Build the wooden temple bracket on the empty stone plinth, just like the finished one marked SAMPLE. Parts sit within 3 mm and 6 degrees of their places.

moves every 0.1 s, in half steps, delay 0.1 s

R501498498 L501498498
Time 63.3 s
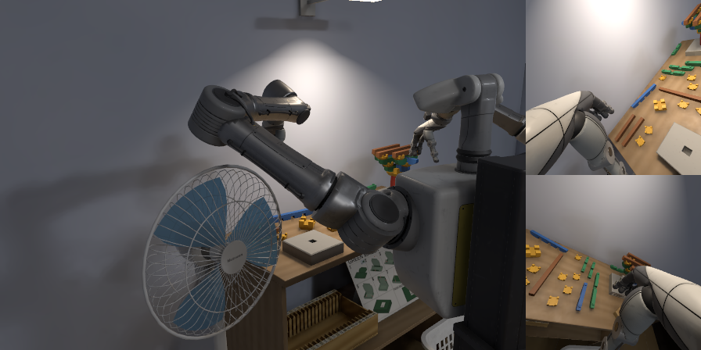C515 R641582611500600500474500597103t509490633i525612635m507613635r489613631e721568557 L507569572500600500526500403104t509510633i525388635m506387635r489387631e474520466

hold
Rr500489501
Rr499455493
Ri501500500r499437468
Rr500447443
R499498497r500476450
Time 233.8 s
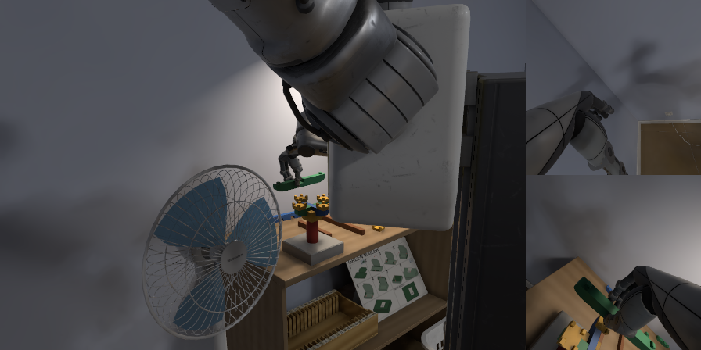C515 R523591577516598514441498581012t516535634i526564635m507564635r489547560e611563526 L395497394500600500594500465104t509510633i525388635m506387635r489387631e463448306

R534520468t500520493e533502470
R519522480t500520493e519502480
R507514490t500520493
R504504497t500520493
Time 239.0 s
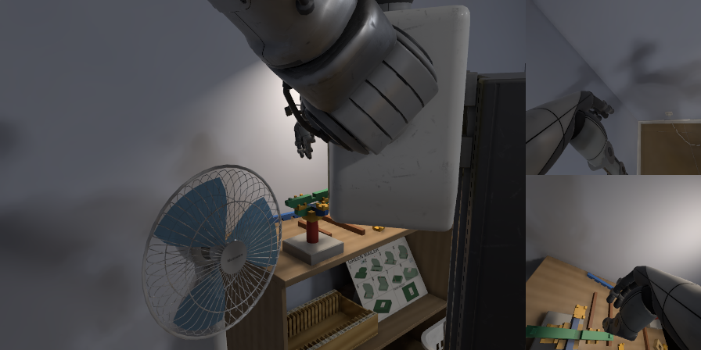C515 R532570582514599499480504598025t515530634i526572635m507572636r489543571e612549537 L395497394500600500594500465104t509510633i525388635m506387635r489387631e463449306

R497536492506508496500
R500520496
R499506497
hold
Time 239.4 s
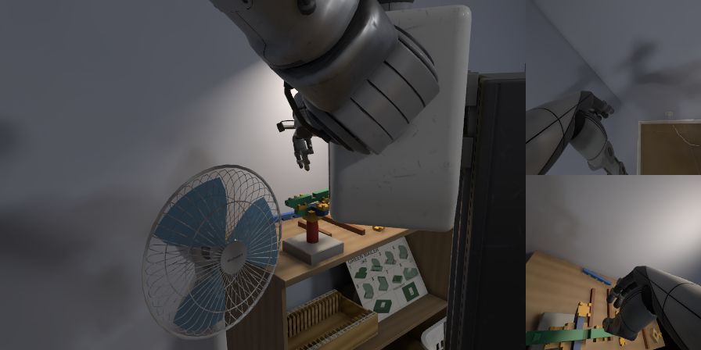C515 R531578580517599502488500599025t515530634i526572635m507572636r489543571e610552536 L395496394500600500594500465104t509510633i525388635m506387635r489387631e463449306

hold
hold
B498495500
B495487500
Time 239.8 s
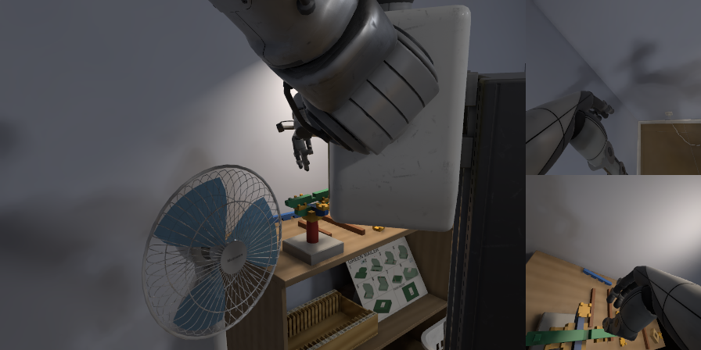C515 R531578580517599502488500599025t515530634i526572635m507572636r489543571e610552536 L395497394500600500594500465104t509510633i525388635m506387635r489387631e463449306

B491478500
B488469500
B484460500
B481452501
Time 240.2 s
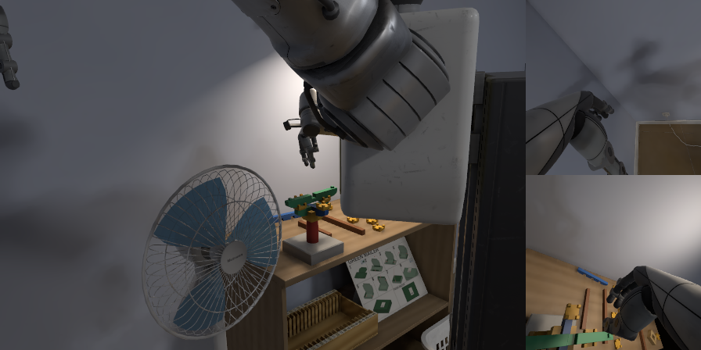C515 R538577588517599502488500599025t515530634i526572635m507572636r489543571e616552543 L402497401500600500594500465104t509510633i525388635m506387635r489387631e469449312

B479446501
B477442501
B475438500
B475436500
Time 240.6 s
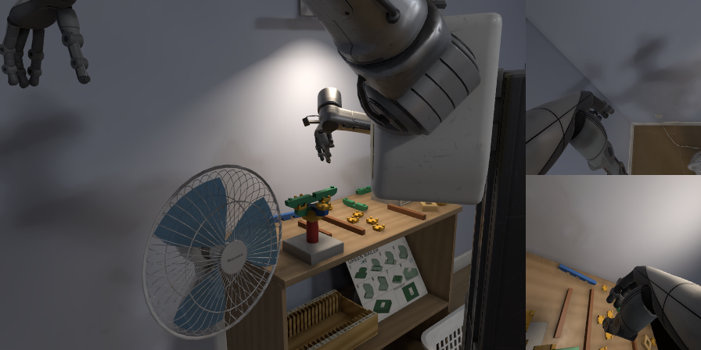C515 R555578607517599502487500599025t515530634i526572635m507572636r489543571e631552561 L419497420500600500594500465104t509510633i525388635m506387635r489387631e485449330

B475435501
B474435501
B475437500
B476440500
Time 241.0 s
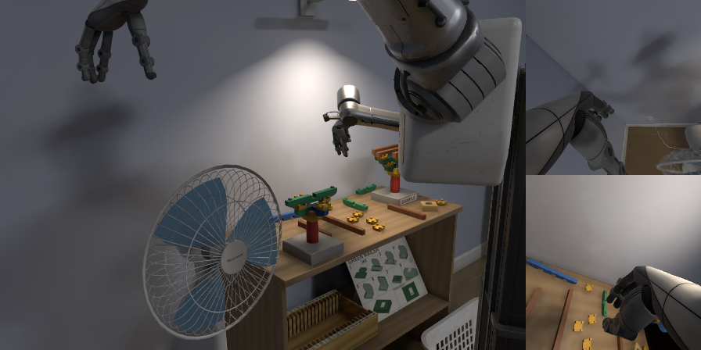C515 R574578629517599502487500599025t515530634i526572635m507572636r489543571e651552583 L439497442500600500594500465104t509510633i525388635m506387635r489387631e505449351

B478445501
B481451501
B484458500
B486465500
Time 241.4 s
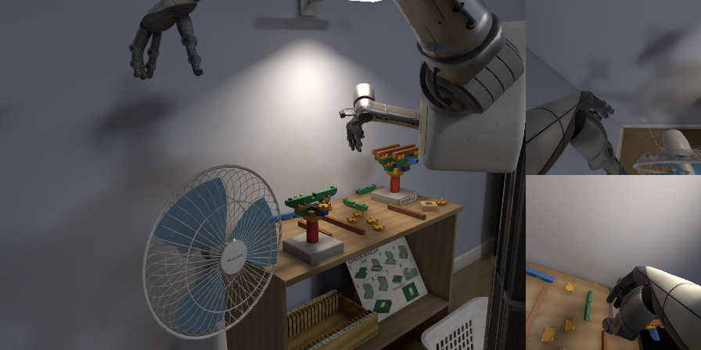C515 R591578647516599502487500599025t515530634i526572635m507572636r489543571e668552602 L456496460500600500594500465104t509510633i525388635m506387635r489387631e522449370

B489474500
B493483500
hold
hold
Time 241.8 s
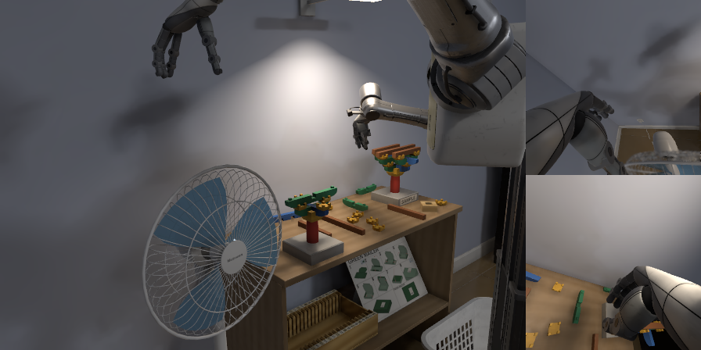C515 R598578655516599502487500599025t515530634i526572635m507572636r489543571e676552611 L463496468500600500594500465104t509510633i525388635m506387635r489387631e530449379

hold
hold
hold
hold
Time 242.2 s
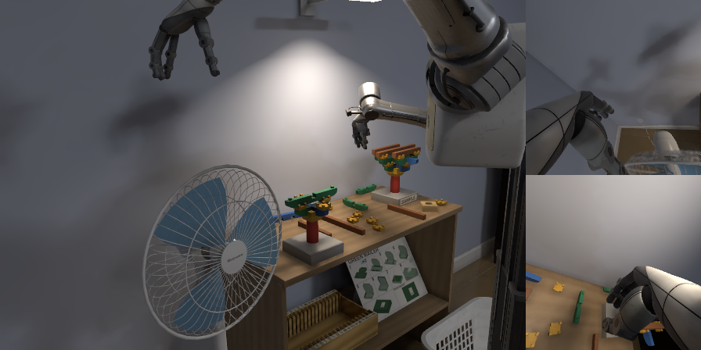C515 R597577654517599502487500599025t515530634i526572635m507572636r489543571e676552611 L462497467500600500594500465104t509510633i525388635m506387635r489387631e531449380

R504508511499504502500t500498500i500502500m500501500 L504496500
R499516520499510502500
R495528531501520503500 L498502495
R494540539503528504500
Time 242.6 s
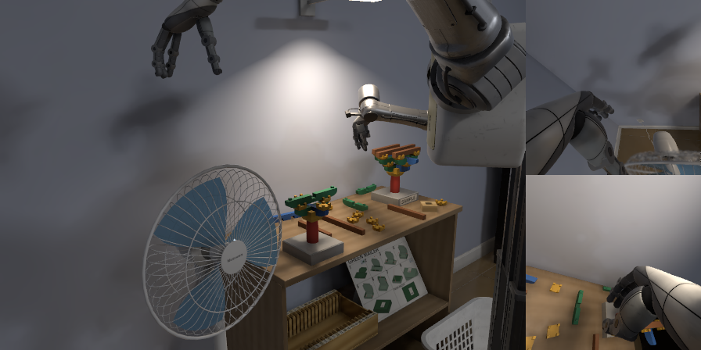C515 R597580658516599501492501600028t515528634i526573635m507573636r489543571e675553611 L463496468500600500594500465104t509510633i525388635m506387635r489387631e531449380

R496554547502534505500
R497560550501536507500
R499562551502538505500
R497564550502538505500e450528502
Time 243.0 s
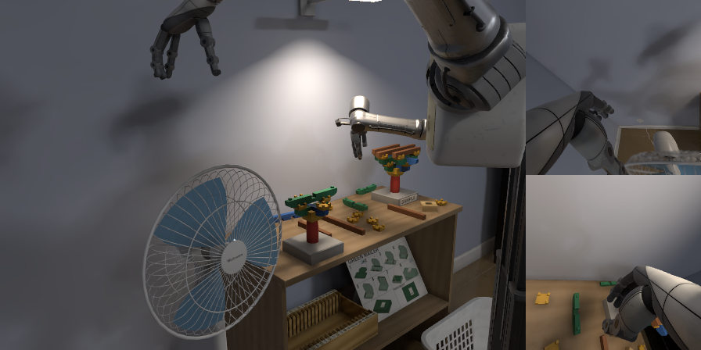C515 R596592668512599497517501599029t515528634i526574635m507573636r489543571e667559611 L462497467500600500594500465104t509510633i525388635m506387635r489387631e531449380

R497566546504538506500
R498568539504538504500
R499574529504538504500
R501578521506538505500
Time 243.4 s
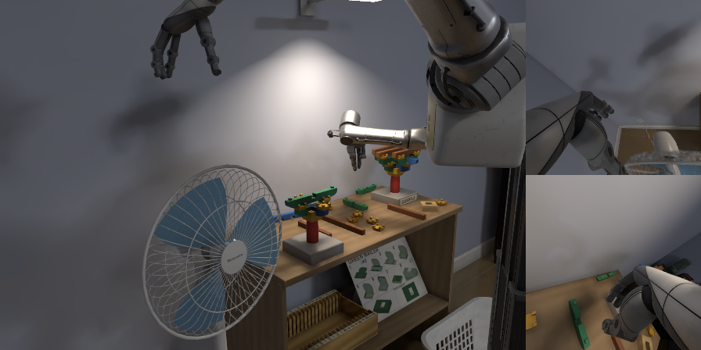C515 R595607678508600495544501590029t515528634i526574635m507573636r489543571e657566611 L462497468500600500594500465104t509510633i525388635m506387635r489387631e531449380

R499580515506538505500e447532485
R497578514504538504500e443526489
R493576519504538504500
R489572526506536505500
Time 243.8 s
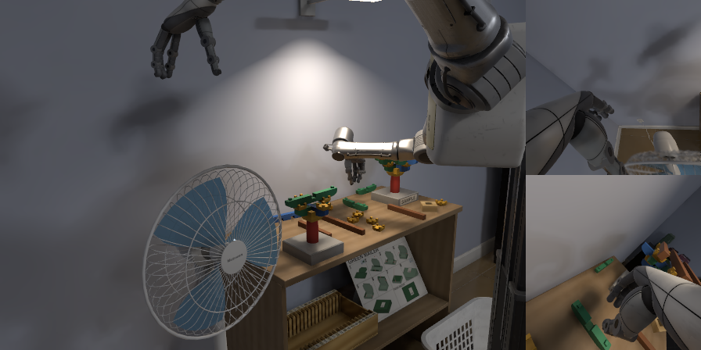C515 R594624682503600496567501574029t515528634i526574635m507573636r489543571e646572608 L462497467500600500594500465104t509510633i525388635m506387635r489387631e531449380

R487562525507532504500
R488552519505528503500
R494538513504522502500
R497526505504514502500
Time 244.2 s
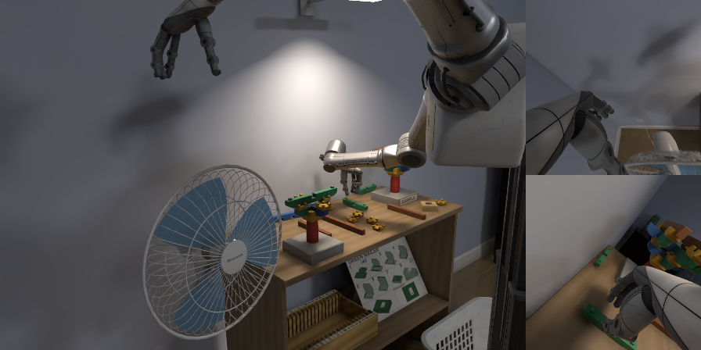C515 R591637687500600499582501557029t515528634i526574635m507573636r489543571e631575607 L462497468500600500594500465104t509510633i525388635m506387635r489387631e531449380

R499512502
R501502498502502501500
hold
hold
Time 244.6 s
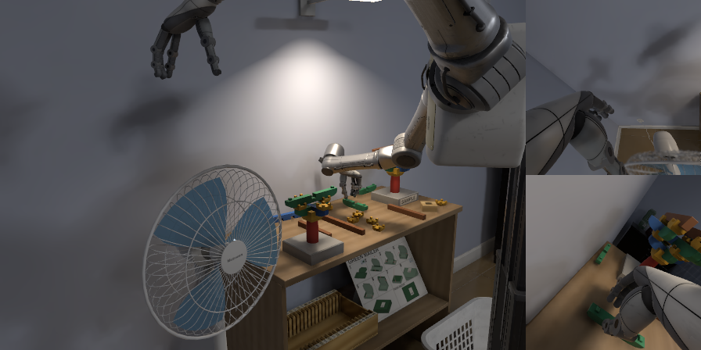C515 R591640688499600500585501553029t515528634i526574635m507573636r489543571e626575607 L462497467500600500594500465104t509510633i525388635m506387635r489387631e531449379

hold
R497504496
R497512496501500498500
R498518495
R502520496
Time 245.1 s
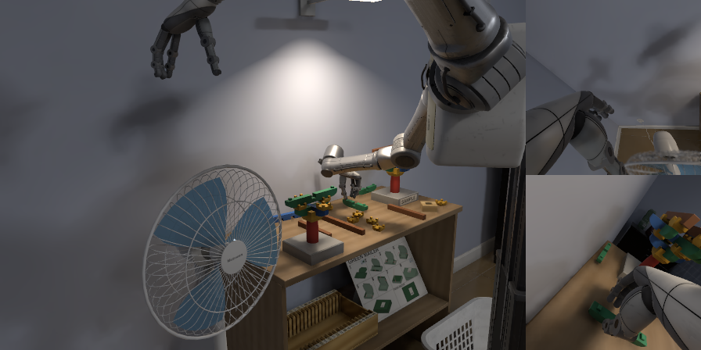C515 R590642688500600500585500553029t515528634i526574635m507573636r489543571e625575607 L462497467500600500594500465104t509510633i525388635m506387635r489387631e531449379

R501520498
R501520498
R501514498
R501508498
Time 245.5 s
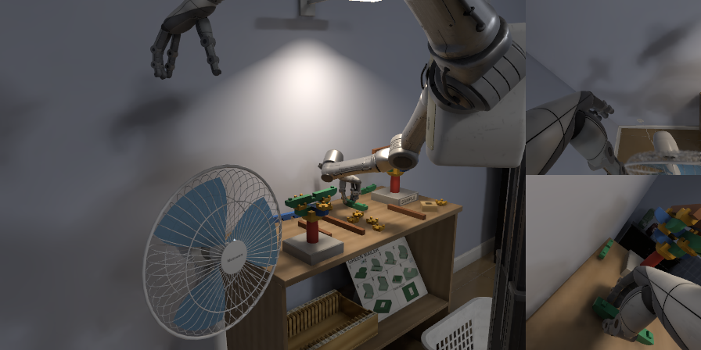C515 R590647687500600500585500553029t515528634i526574635m507573636r489543571e623576606 L462497467500600500594500465104t509510633i525388635m506387635r489387631e531449379

hold
hold
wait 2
Rt500502500i500499500m500498500
Rt501505500i500496500m500494500
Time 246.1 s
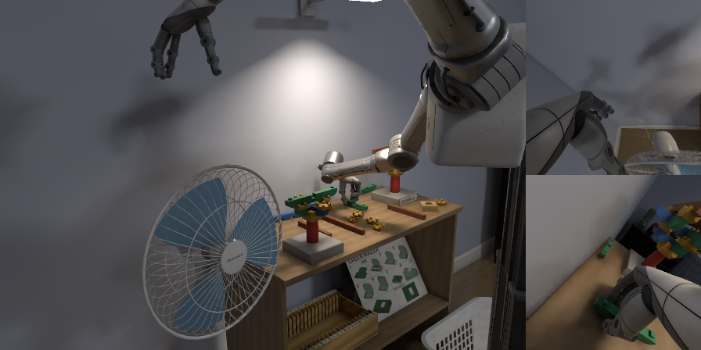C515 R590648688500600500585500553029t515528634i526574635m507573636r489543571e622576606 L462497467500600500594500465104t509510633i525388635m506387635r489387631e531449379

hold
Rt501504500i500496500m500494499
Rt501504500i500496500m500494499
Ri500496500m500495500
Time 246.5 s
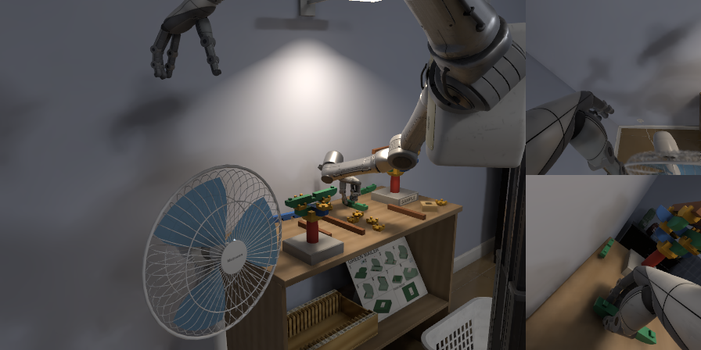C515 R590648688500600500585500553018t516533634i526569635m507566635r489543571e622576606 L462497467500600500594500465104t509510633i525388635m506387635r489387631e531449379

Rt500499500i500495500m500501500
Ri500495500m500501500
Ri500495500
Rt501507499i499499500m500496499
